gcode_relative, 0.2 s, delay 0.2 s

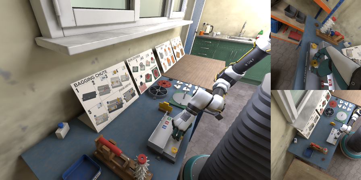R 347 -333 50, 0 0 -100, 99 -16 0, 25, tips 17 28 124, 24 68 125, 6 68 125, -10 42 56, -22 42 51. Base. Camera 798 -217 586, -59 -59 -55, -73 69 4

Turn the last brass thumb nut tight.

G91 G1 X-0.3 Y0.4 Z-0.7 A-0.1 B-0.4 C19.1 S34.7
M100 (index) 0.1 -1.2 0.1
M100 (ring) 0.1 -0.4 3.0
M100 (little) 0.9 -1.3 4.2
